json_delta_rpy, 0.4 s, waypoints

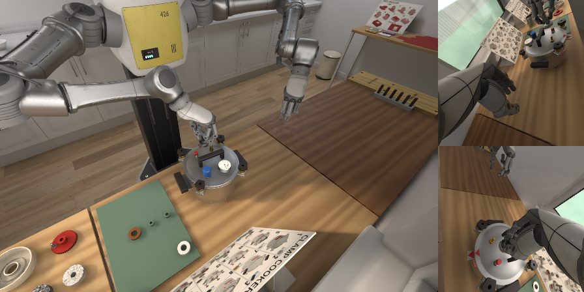R 520 -60 224, 0 0 -100, 74 67 0, 9, tips 17 38 134, 26 62 135, 7 64 135, -11 46 60. L 603 271 232, 0 0 -100, -57 82 0, 32, tips 15 -27 135, 26 -74 136, 7 -75 136, -11 -43 71. Base. Camera 956 -342 703, -55 44 -71, 61 79 2

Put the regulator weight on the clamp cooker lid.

{"right": {"position": {"x": -3.3, "y": 39.2, "z": -11.9}, "rotation": {"roll": 0.3, "pitch": 0.0, "yaw": 2.0}, "grip": 0.00, "thumb": {"thumb_x": 1.0, "thumb_y": 15.9, "thumb_z": -5.0}, "index": {"index_x": -2.7, "index_y": -7.8, "index_z": -3.0}, "middle": {"middle_x": 0.1, "middle_y": -7.8, "middle_z": -4.1}, "ring": {"ring_x": 0.0, "ring_y": -0.2, "ring_z": 0.3}}, "left": {"position": {"x": -0.2, "y": -0.4, "z": 0.3}, "rotation": {"roll": 0.0, "pitch": -0.2, "yaw": 0.0}, "grip": 0.30, "thumb": {"thumb_x": -0.1, "thumb_y": -0.1, "thumb_z": 0.0}, "middle": {"middle_x": 0.0, "middle_y": 0.1, "middle_z": 0.0}, "ring": {"ring_x": 0.0, "ring_y": 0.0, "ring_z": 0.1}}, "base": {"forward": -0.1, "left": -0.1, "turn_left": 0.0}}
